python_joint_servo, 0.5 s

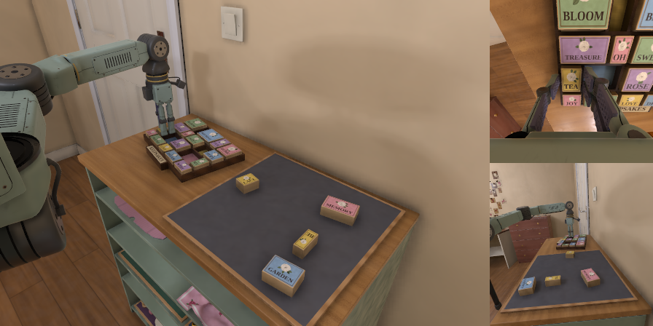R joints -60 101 91 70 79 93 17, 792 263 42, 0 0 -100, -44 -90 0, 41. Torso joints 577. Base. Camera 107 -429 494, 73 42 -53, 50 -87 0
arm.servo_j([-1.051, 1.767, 1.594, 1.216, 1.379, 1.618, 0.293])
arm.gripper.move(0.041)
torso.move(0.577)
base.move(0.000, 0.000, 0.000)

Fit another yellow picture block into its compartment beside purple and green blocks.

arm.servo_j([-1.047, 1.814, 1.562, 1.220, 1.344, 1.663, 0.276])
arm.gripper.move(0.049)
